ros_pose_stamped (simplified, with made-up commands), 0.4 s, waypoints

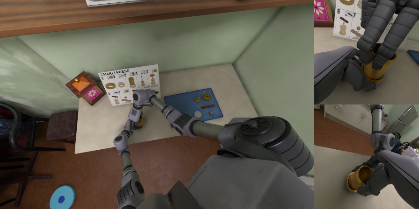R 442 -75 89, 1 0 -100, -37 93 0, 62, tips 15 7 125, 24 84 125, 5 84 126, -11 40 64, -27 38 58. L 446 -59 12, -22 -68 -70, -97 23 8, 42, tips 15 -8 125, 24 -85 126, 5 -45 63, -12 -43 55, -28 -40 51. Base. Camera 201 -38 913, 27 -25 -93, -68 -73 0
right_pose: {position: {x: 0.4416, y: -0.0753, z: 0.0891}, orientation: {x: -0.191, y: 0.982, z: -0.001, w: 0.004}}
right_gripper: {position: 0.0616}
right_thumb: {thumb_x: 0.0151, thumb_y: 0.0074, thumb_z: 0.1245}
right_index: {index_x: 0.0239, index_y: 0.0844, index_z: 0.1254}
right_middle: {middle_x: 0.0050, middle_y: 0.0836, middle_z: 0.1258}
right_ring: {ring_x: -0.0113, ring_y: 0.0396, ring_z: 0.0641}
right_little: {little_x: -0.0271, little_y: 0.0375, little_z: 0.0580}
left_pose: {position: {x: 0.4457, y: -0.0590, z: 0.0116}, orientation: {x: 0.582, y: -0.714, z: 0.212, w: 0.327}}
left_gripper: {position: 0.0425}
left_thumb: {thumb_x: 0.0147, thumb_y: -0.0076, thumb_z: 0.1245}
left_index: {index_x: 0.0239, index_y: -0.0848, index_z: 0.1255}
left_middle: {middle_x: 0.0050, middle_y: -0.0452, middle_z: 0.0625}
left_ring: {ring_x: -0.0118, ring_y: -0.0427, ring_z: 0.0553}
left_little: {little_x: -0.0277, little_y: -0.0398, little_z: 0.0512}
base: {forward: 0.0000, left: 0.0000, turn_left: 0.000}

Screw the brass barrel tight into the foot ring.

right_pose: {position: {x: 0.4418, y: -0.0740, z: 0.0902}, orientation: {x: -0.421, y: 0.907, z: 0.000, w: -0.001}}
right_gripper: {position: 0.0539}
right_thumb: {thumb_x: 0.0153, thumb_y: 0.0131, thumb_z: 0.1246}
right_index: {index_x: 0.0240, index_y: 0.0803, index_z: 0.1254}
right_middle: {middle_x: 0.0050, middle_y: 0.0790, middle_z: 0.1252}
right_ring: {ring_x: -0.0114, ring_y: 0.0397, ring_z: 0.0654}
right_little: {little_x: -0.0272, little_y: 0.0377, little_z: 0.0594}
left_pose: {position: {x: 0.4452, y: -0.0587, z: 0.0113}, orientation: {x: 0.582, y: -0.714, z: 0.212, w: 0.328}}
left_gripper: {position: 0.0274}
left_thumb: {thumb_x: 0.0197, thumb_y: -0.0435, thumb_z: 0.1175}
left_index: {index_x: 0.0209, index_y: -0.0494, index_z: 0.1175}
left_middle: {middle_x: 0.0050, middle_y: -0.0445, middle_z: 0.0630}
left_ring: {ring_x: -0.0117, ring_y: -0.0428, ring_z: 0.0552}
left_little: {little_x: -0.0275, little_y: -0.0399, little_z: 0.0511}
base: {forward: 0.0000, left: 0.0001, turn_left: 0.000}
